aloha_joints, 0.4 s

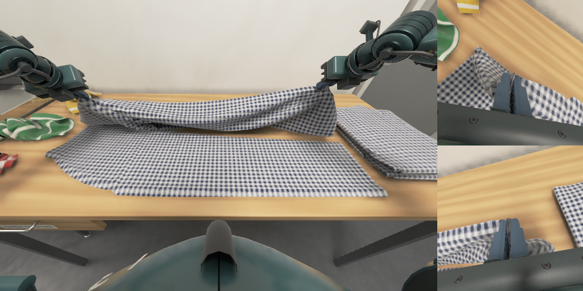R joints 130 59 -122 99 -101 54 44, 598 -332 1011, 72 1 -69, 1 -100 0, 5. L joints 102 71 -88 99 -116 71 55, 571 434 987, 68 20 -71, 37 -93 9, 4. Torso joints 268. Base. Head 0 43. Camera 111 0 1201, 73 0 -68, 0 -100 0
[1.778, 1.247, -1.535, 1.736, -2.020, 1.233, 0.952, 0.03, 2.260, 1.033, -2.122, 1.726, -1.755, 0.936, 0.767, 0.04, 0.268, 0.000, 0.000, 0.000, 0.001, 0.752]

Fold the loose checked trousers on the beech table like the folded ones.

[1.777, 1.245, -1.535, 1.733, -2.019, 1.232, 0.950, 0.01, 2.259, 1.030, -2.123, 1.723, -1.754, 0.937, 0.767, 0.02, 0.268, -0.077, 0.006, 0.003, 0.002, 0.752]
